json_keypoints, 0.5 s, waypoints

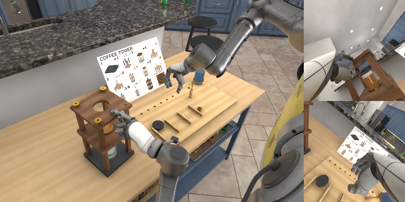R 545 -268 232, 0 0 -100, 97 -24 0, 38, tips 14 24 134, 26 78 136, 6 77 136, -11 43 71. L 568 89 251, 87 6 -49, -49 -5 -87, 0, tips 27 -85 102, 31 -118 131, 5 -44 70, -11 -40 63. Base. Camera 186 463 836, 42 -64 -65, -83 -56 2
{"right": {"points": [544.9, -267.8, 352.3, 516.5, -260.8, 232.4, 572.7, -274.5, 232.2], "thumb": [14.1, 23.5, 134.4], "index": [25.9, 77.9, 135.7], "middle": [6.4, 77.5, 135.9], "ring": [-10.6, 43.5, 71.0]}, "left": {"points": [463.8, 82.2, 309.4, 563.4, 88.6, 242.1, 573.1, 89.6, 259.6], "thumb": [27.2, -85.2, 102.2], "index": [31.1, -118.5, 130.9], "middle": [5.4, -43.6, 69.9], "ring": [-10.8, -40.3, 63.3]}, "base": [0.0, 0.0, 0.000]}

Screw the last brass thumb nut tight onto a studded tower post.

{"right": {"points": [488.4, -373.2, 300.1, 461.4, -361.9, 180.2, 515.2, -383.2, 180.0], "thumb": [14.2, 23.4, 134.4], "index": [26.3, 77.4, 135.1], "middle": [6.3, 77.4, 135.9], "ring": [-10.6, 43.3, 71.1]}, "left": {"points": [465.1, 81.2, 306.0, 563.5, 88.1, 237.0, 573.6, 88.8, 254.3], "thumb": [27.5, -85.2, 101.9], "index": [30.1, -97.4, 136.9], "middle": [5.5, -43.4, 68.8], "ring": [-10.8, -40.3, 63.7]}, "base": [-0.1, 0.0, 0.000]}
